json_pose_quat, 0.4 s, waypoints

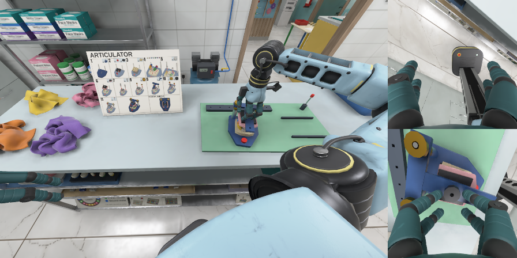R 342 -443 130, 0 0 -100, -91 41 0, 32, tips 18 -24 131, 19 24 131, -19 24 131, -19 -24 131. L 350 216 214, 0 0 -100, 0 -100 0, 112, tips 19 66 131, 19 -66 131, -19 -66 131, -19 66 131. Base. Head -33 50. Camera 117 -43 513, 54 -35 -76, -55 -84 0
{"right": {"position": [0.342, -0.443, 0.130], "rotation": [0.001, 0.543, -0.840, -0.001], "gripper": 0.032, "thumb": [0.018, -0.024, 0.131], "index": [0.019, 0.024, 0.131], "middle": [-0.019, 0.024, 0.131], "ring": [-0.019, -0.024, 0.131]}, "left": {"position": [0.350, 0.216, 0.214], "rotation": [0.000, 1.000, 0.000, -0.001], "gripper": 0.112, "thumb": [0.019, 0.066, 0.131], "index": [0.019, -0.066, 0.131], "middle": [-0.019, -0.066, 0.131], "ring": [-0.019, 0.066, 0.131]}, "base": [0.000, 0.000, 0.000], "head": [-0.580, 0.868]}

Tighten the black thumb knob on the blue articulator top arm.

{"right": {"position": [0.324, -0.445, 0.130], "rotation": [0.001, 0.887, -0.462, -0.001], "thumb": [0.018, -0.024, 0.130], "middle": [-0.019, 0.023, 0.130], "ring": [-0.019, -0.023, 0.131]}}
